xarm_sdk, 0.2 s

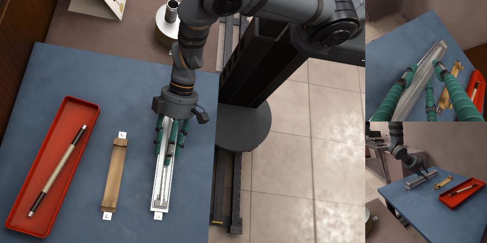R 444 -402 894, 69 -2 -72, 72 0 69, 52. Camera 661 -476 1754, -35 12 -93, -9 98 16
arm.set_servo_cartesian([444.4, -402.3, 893.7, 136.1, 0.7, 89.2])
arm.set_gripper_position(343)

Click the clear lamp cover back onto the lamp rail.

arm.set_servo_cartesian([443.7, -401.6, 896.7, 136.2, 0.7, 89.2])
arm.set_gripper_position(313)
